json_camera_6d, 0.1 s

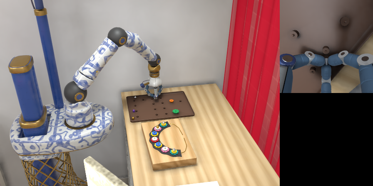R 90 24 1930, 4 85 53, -13 -52 85, 8, tips 0 -12 133, 11 6 133, -10 5 133. Base. Camera 1871, -4 -86 -52
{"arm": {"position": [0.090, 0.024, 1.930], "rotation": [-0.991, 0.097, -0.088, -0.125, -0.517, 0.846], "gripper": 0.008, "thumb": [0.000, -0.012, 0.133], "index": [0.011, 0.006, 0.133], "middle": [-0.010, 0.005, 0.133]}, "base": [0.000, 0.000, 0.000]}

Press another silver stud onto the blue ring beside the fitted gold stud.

{"arm": {"position": [0.090, 0.019, 1.927], "rotation": [-0.991, 0.097, -0.087, -0.125, -0.518, 0.846], "gripper": 0.000, "thumb": [0.000, -0.006, 0.129], "index": [0.004, 0.002, 0.127], "middle": [-0.002, 0.002, 0.127]}, "base": [0.000, 0.000, 0.000]}
